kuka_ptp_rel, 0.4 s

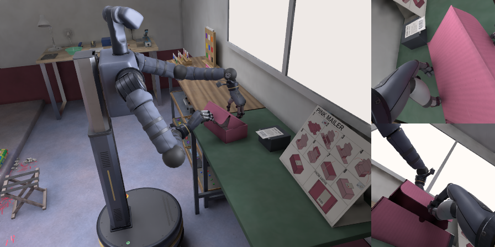R joints 26 35 -87 110 -87 -75 110, 457 -47 893, 94 20 -28, 27 6 96, 0, tips 13 41 124, 21 48 125, 4 52 124, -13 47 122, -28 49 109. L joints 66 10 -63 59 68 -76 -21, 613 14 861, -16 22 -96, -43 86 27, 61, tips 9 -7 124, 23 -83 125, 6 -83 125, -10 -41 64, -21 -39 58. Torso joints 684. Base. Camera 55 -1359 1601, 18 86 -47, 97 -23 -6

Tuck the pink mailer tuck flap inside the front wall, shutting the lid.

R: PTP_REL {A1 0.82, A2 -0.03, A3 1.02, A4 -0.32, A5 3.93, A6 2.64, A7 -0.22}
L: GRIP(45.6)
L: SET_thumb({thumb_x -0.2, thumb_y 1.7, thumb_z -0.9})
L: SET_middle({middle_x 0.0, middle_y -0.2, middle_z 0.0})
L: SET_ring({ring_x 0.0, ring_y 0.1, ring_z -1.6})
L: SET_little({little_x 0.0, little_y 0.0, little_z -1.0})
